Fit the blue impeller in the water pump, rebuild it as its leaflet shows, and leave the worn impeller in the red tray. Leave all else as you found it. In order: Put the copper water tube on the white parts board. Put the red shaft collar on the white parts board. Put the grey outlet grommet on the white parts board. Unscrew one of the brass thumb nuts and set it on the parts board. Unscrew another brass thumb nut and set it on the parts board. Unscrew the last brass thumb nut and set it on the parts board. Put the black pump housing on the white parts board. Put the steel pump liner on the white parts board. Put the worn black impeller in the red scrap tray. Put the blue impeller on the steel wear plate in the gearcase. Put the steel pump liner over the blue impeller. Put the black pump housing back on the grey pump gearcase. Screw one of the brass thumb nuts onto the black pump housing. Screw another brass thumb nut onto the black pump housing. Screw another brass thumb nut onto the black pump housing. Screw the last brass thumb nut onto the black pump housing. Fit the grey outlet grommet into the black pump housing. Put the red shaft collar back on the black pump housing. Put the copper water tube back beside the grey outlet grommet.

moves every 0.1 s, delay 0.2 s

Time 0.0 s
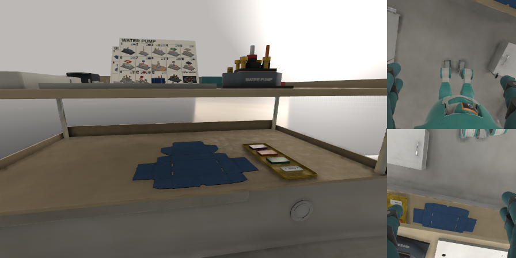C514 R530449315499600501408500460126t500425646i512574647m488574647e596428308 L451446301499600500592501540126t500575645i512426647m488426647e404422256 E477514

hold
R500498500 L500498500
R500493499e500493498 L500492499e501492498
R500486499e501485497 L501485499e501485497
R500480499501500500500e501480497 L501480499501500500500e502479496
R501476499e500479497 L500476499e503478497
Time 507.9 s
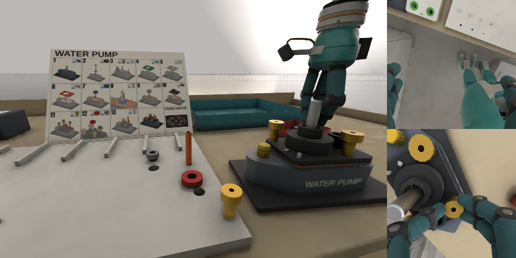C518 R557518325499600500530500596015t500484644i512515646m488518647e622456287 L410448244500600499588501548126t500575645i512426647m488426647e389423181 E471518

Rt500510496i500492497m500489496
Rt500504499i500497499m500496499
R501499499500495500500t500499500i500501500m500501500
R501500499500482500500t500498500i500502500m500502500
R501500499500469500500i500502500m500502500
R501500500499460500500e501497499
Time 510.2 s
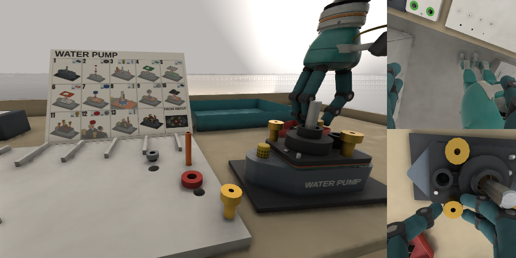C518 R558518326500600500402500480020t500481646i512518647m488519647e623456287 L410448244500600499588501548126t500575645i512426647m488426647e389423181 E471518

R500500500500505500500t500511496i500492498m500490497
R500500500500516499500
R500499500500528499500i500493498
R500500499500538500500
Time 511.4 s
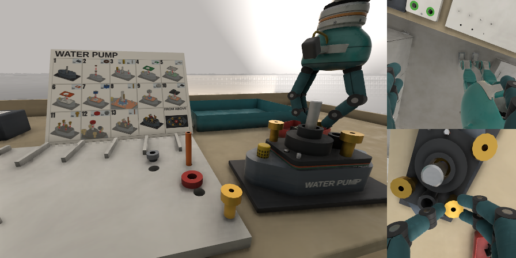C518 R558518325500600500454500589015t500484645i512515646m488517646e623456287 L410448244500600499588501548126t500575645i512426647m488426647e389423181 E471518

R500500499500544499500
R501500500500527499500t500514494i500489496
hold
R501500499500501500500
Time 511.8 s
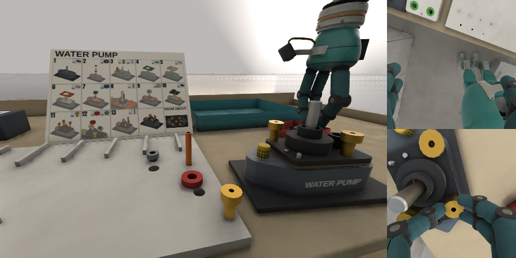C518 R557518325500600500527500596015t500484645i512515646m488517646e622456288 L410448244500600499588501548126t500575645i512426647m488426647e389423181 E471518

hold
Rt500511496i500491497m500491497
R501500499500498500500t500504499i500497499m500497499
R501500499500495500500t500499500i500501500m500501500
R501500499500483500500t500498500i500502500m500502500
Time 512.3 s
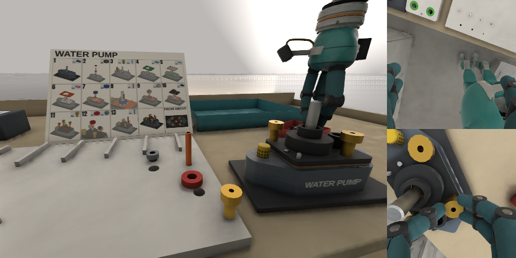C518 R557518325500600500530500595015t500484645i512515646m488517646e622456288 L410448244500600499588501548126t500575645i512426647m488426647e389423181 E471518

R502500499499469500500t500498500i500502500m500502500
R501500500499460500500
R500500500500456500500m500501500
R500500500500454500500e500496499
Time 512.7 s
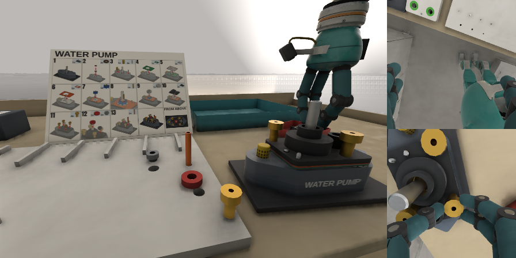C518 R558518325500600500505500600020t500482645i512519646m488519646e623456287 L410448244500600499588501548126t500575645i512426647m488426647e389423181 E471518

R501500500500453500500i500499499
R501500500499453501500
R501499501499453501500
R500500501500454500500
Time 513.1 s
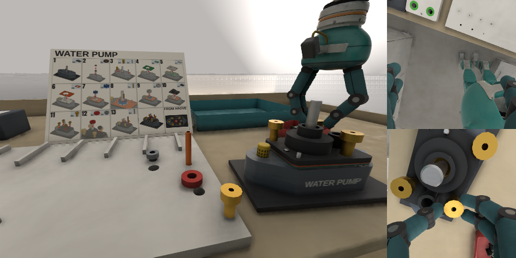C518 R558518325500600500433500574021t500481645i512519646m488520647e623454287 L410448244500600499588501548126t500575645i512426647m488426647e389423181 E471518

R500500500500454500500
R500500500500453500500i500499500
R500500501500456500500t500499500i500500501
R500500501499473500500
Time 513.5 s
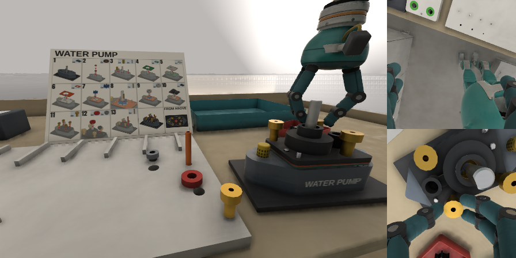C518 R558518325500600500402500521021t500481645i512519645m488520647e623455287 L410448244500600499588501548126t500575645i512426647m488426647e389423181 E471518

hold
R500500500500499500500
Rt500499500i500501500
Rt500504500i500496500m500496500
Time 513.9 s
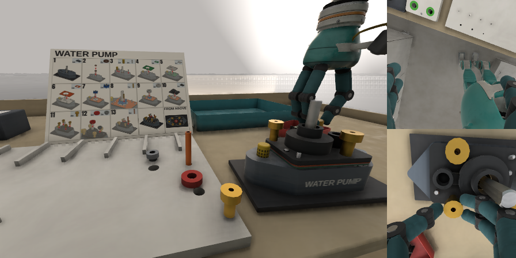C518 R558518326500600500402500480022t500480645i512519646m488520647e622456287 L410448244500600499588501548126t500575645i512426647m488426647e389423181 E471518

R500500500500501500500m500495500
R500500500500502500500t500501500i500499500m500499500
R500500500500503500500t500506497i500496498m500495498
R500500500501505500500t500513494i500491496m500490496
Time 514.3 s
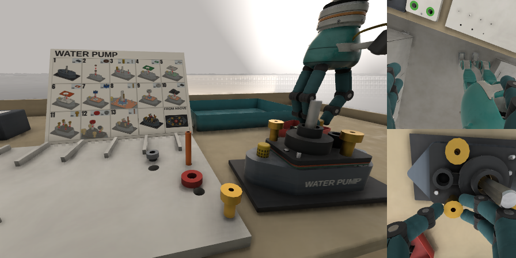C518 R558518326500600500402500480019t500482646i512517647m488518647e622456287 L410448244500600499588501548126t500575645i512426647m488426647e389423181 E471518

R500500500501516500500t500516493i500488495m500487495
R500500500500528500500i500489496
R500500500500538500500t500515494m500487495
R500499500500544500500t500510496i500493498m500491497
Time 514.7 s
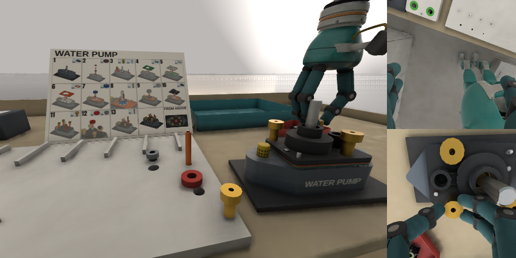C518 R558518325500600500400500499016t500484644i512516645m488518646e623455287 L410447244500600499588501548126t500575645i512426647m488426647e389423181 E471518

R500499500500546500500t500511496i500492498m500490497
R500500500500547500500t500513495i500491497m500488496
R500500500501546499500t500515494i500489496m500487495
R500500500501546499500
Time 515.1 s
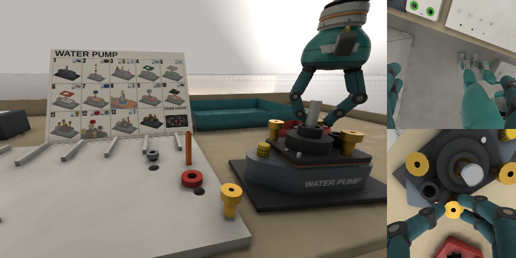C518 R558518325500600500415500553016t500483645i512516646m488518646e623455287 L410448244500600499588501548126t500575645i512426647m488426647e389423181 E471518

R500500500500547500500
R501500500500547500500
R501500500500547499500
R501500500500544499500
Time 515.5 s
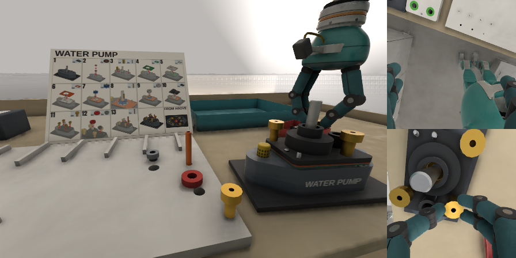C518 R558518325500600500471500596016t500484645i512516646m488518646e623455287 L410448244500600499588501548126t500575645i512426647m488426647e389423181 E471518

R501500500500527500500
R502500499500510500500
R502500499
hold
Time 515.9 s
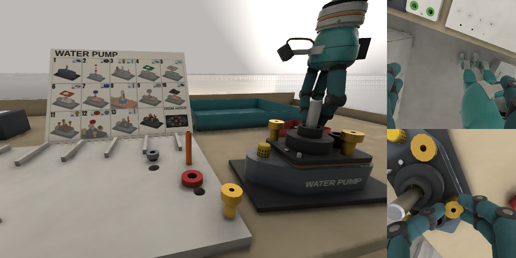C518 R557518325499600500529500596016t500484645i512516646m488518646e622455287 L410448244500600499588501548126t500575645i512426647m488426647e389423181 E471518

R500500500500500500500
hold
hold
hold
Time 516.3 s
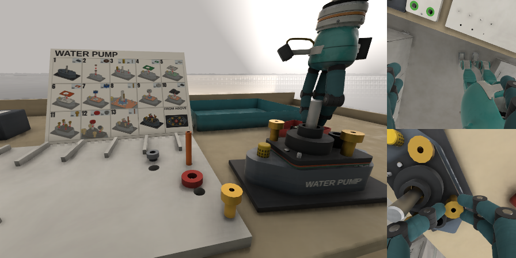C518 R557518325499600501530500595016t500484645i512516646m488518646e622455287 L410448244500600499588501548126t500575645i512426647m488426647e389423181 E471518

R501500499500498500500t500512495i500491497m500488496
R502500499500495500500t500505498i500496499m500495499
R502500499499483499500t500499500i500501500m500501500
R502500499499469499500t500498500i500502500m500502500
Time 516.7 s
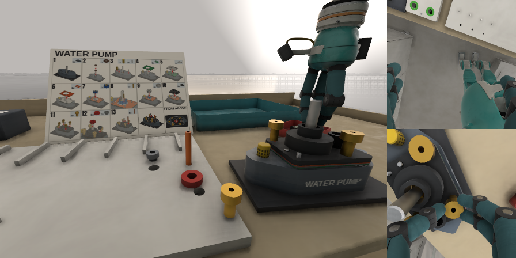C518 R557518325499600501528499596016t500484645i512516646m488518646e622455287 L410448244500600499588501548126t500575645i512426647m488426647e389423181 E471518

R502500499500460500500m500502500
R502500500500455500500
R501500500499453500500m500500499
R500500500499453500500m500499500
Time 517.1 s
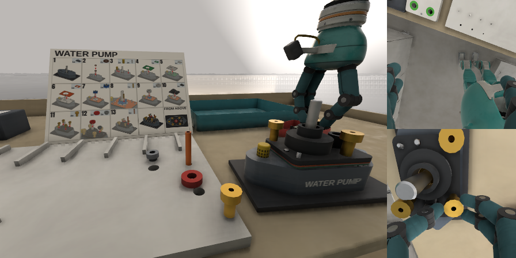C518 R558518325500600501471499596021t500481645i512519646m488520646e623455287 L410447244500600499588501548126t500575645i512426647m488426647e389423181 E471518

R500500500500454500500
R501500501500454500500
R501500501499453500500
R500500501499453500500
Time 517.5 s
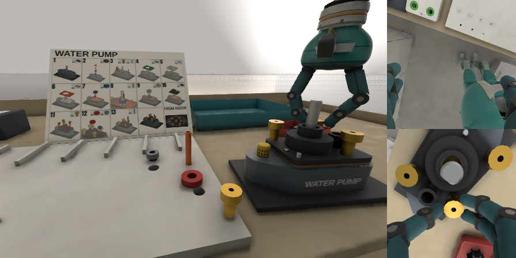C518 R558518325500600501421500561021t500481645i512519646m488519646e623455287 L410448244500600499588501548126t500575645i512426647m488426647e389423181 E471518

R500500500500454501500
R500500500500457501500
R500500500500473500500
hold
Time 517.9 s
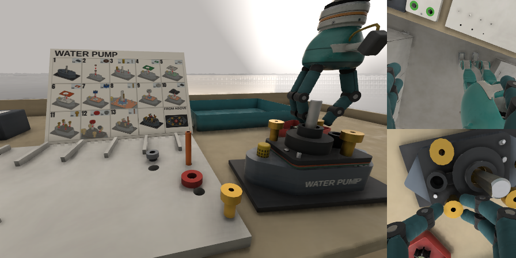C518 R558518325499600500401500488021t500481645i512519646m488519647e623456287 L410447244500600499588501548126t500575645i512426647m488426647e389423181 E471518

hold
R500500500500500500500m500500499
hold
Rt500502500i500497500m500496500
R500499500500501500500i500498500m500498500
R500499501500502500500t500506498i500496499m500495499
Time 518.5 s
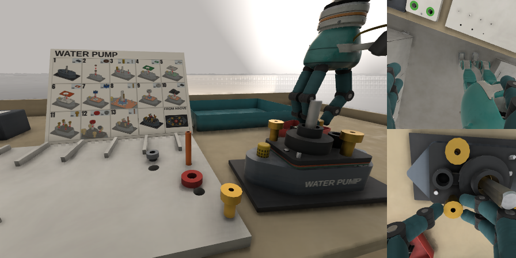C518 R558518326500600500402500479021t500481645i512518646m488519646e623456287 L410448244500600499588501548126t500575645i512426647m488426647e389423181 E471518

R500500501500503500500
R500500500500505500500t500506497i500496498m500495498
R500500500500516500500t500507497i500495498m500494498
R500500499500528499500t500509497i500494498m500493498
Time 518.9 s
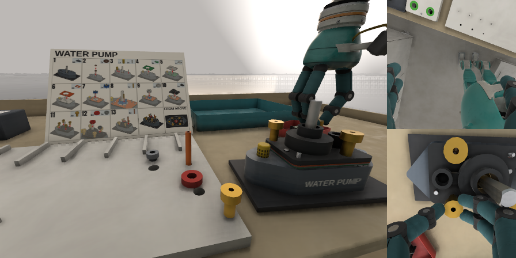C518 R558518326500600500401500483017t500483644i512516646m488518646e623456287 L410447244500600499588501548126t500575645i512426647m488426647e389423181 E471518

R500499499500538499500t500508497
R500499499500544500500t500509497i500493498m500492498
R500500499501546500500
R500500499501546500500t500510496i500492497m500491497
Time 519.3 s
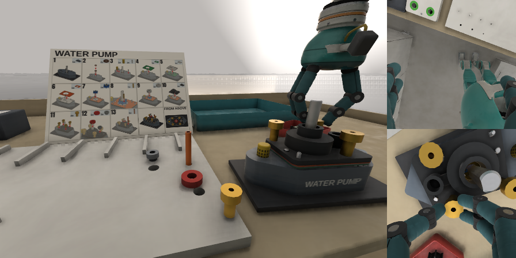C518 R558518325500600500407500538016t500484644i512516646m488517646e623456287 L410448244500600499588501548126t500575645i512426647m488426647e389423181 E471518

R500499500500547500500
R500500500500547500500
R500500500500547499500t500511496i500491497m500490497
R500499500500547499500t500513495i500490497m500489496
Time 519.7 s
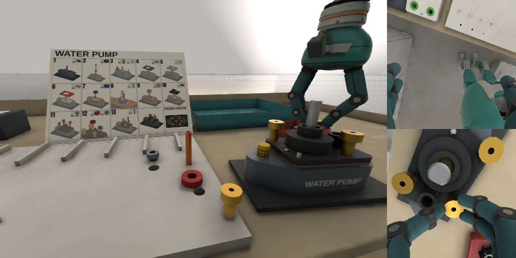C518 R558518325500600500446500584015t500484644i512516646m488517646e623456287 L410448244500600499588501548126t500575645i512426647m488426647e389423181 E471518

R500500500500547500500t500514494i500489496m500488495
R500500500501544500500
R500500500500527500500m500488496
R501500500500509500500
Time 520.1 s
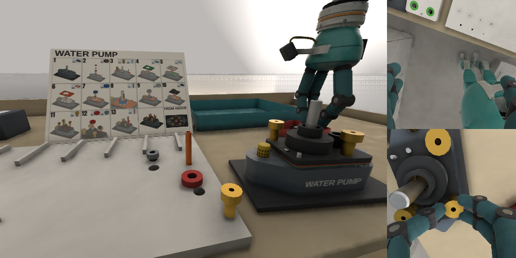C518 R558518325500600500514500599015t500484644i512515646m488516646e623456287 L410448244500600499588501548126t500575645i512426647m488426647e389423181 E471518

hold
hold
R501499499500499499500t500507497i500494498m500494498
R501499499500496499500t500499500i500499500m500499500
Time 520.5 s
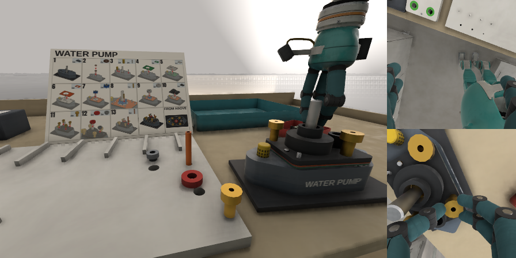C518 R557518325500600500530500596015t500484644i512515646m488516646e623456287 L410448244500600499588501548126t500575645i512426647m488426647e389423181 E471518

R501500500499483500500t500498500i500501500m500501500
R501500499499469500500t500498500i500502500m500502500
R501500499500460500500e501496498
R501500500500455501500
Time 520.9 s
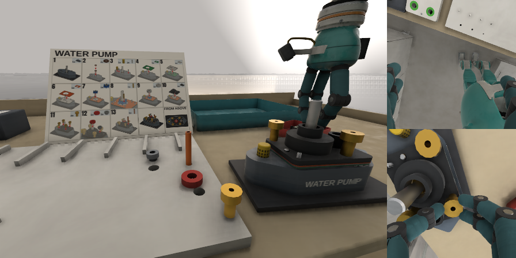C518 R558518325500600500512500599018t500482645i512517646m488517646e622456288 L410447244500600499588501548126t500575645i512426647m488426647e389423181 E471518

R500500500499454501500
R500500500499453500500i500498499
R501500500500453500500
R501500500500453500500
